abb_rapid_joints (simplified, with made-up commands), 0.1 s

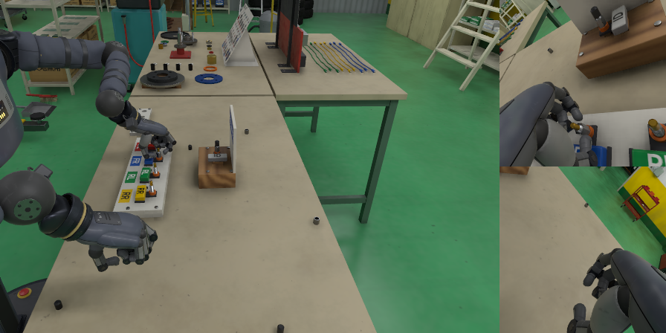R joints 95 107 -98 126 82 -47 6, 399 -419 124, 6 1 -100, 96 26 6, 15, tips 17 26 106, 17 68 108, 7 44 74, -10 40 66, -21 39 59. L joints 78 32 -99 123 36 -99 113, 466 96 37, 5 1 -100, -94 -35 -5, 11, tips 18 -28 107, 18 -66 108, 6 -44 74, -10 -40 66, -21 -39 60. Torso joints 654. Base. Camera 475 -926 621, 22 82 -52, 97 -24 3
T_ROB_R: MoveAbsJ [94.5,107.3,-98.1,126.5,82.4,-47.5,6.1], v10, fine, tool0;
T_ROB_R: g_MoveTo 14.7;
T_ROB_R: Set_thumb [17.2,25.9,106.2];
T_ROB_R: Set_index [17.5,67.6,107.7];
T_ROB_R: Set_middle [6.6,43.6,73.8];
T_ROB_R: Set_ring [-9.8,40.1,65.9];
T_ROB_R: Set_little [-21.2,38.7,59.2];
T_ROB_L: MoveAbsJ [77.5,31.5,-98.8,123.4,35.8,-99.4,113.5], v10, fine, tool0;
T_ROB_L: g_MoveTo 11.4;
T_ROB_L: Set_thumb [17.6,-28.2,106.6];
T_ROB_L: Set_index [17.6,-65.6,107.6];
T_ROB_L: Set_middle [6.2,-43.6,74.0];
T_ROB_L: Set_ring [-9.8,-40.3,65.6];
T_ROB_L: Set_little [-21.4,-38.7,59.5];
Set_torso [653.7];
Set_base [0.0,0.0,0.0];

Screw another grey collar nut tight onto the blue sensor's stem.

T_ROB_R: MoveAbsJ [94.6,107.3,-97.9,126.4,82.6,-47.6,6.0], v10, fine, tool0;
T_ROB_R: g_MoveTo 14.3;
T_ROB_R: Set_thumb [17.2,25.2,107.0];
T_ROB_R: Set_index [17.5,67.5,107.6];
T_ROB_R: Set_middle [6.6,43.3,73.4];
T_ROB_R: Set_ring [-9.9,40.2,65.8];
T_ROB_R: Set_little [-21.0,38.7,59.2];
T_ROB_L: MoveAbsJ [80.0,22.0,-99.8,114.5,49.4,-112.6,136.7], v400, fine, tool0;
T_ROB_L: g_MoveTo 11.6;
T_ROB_L: Set_thumb [18.2,-27.9,106.3];
T_ROB_L: Set_index [17.3,-65.5,107.3];
T_ROB_L: Set_middle [6.2,-43.7,74.2];
T_ROB_L: Set_ring [-9.9,-40.3,65.4];
T_ROB_L: Set_little [-21.2,-38.7,59.6];
Set_torso [652.8];
Set_base [-0.2,-0.1,0.0];
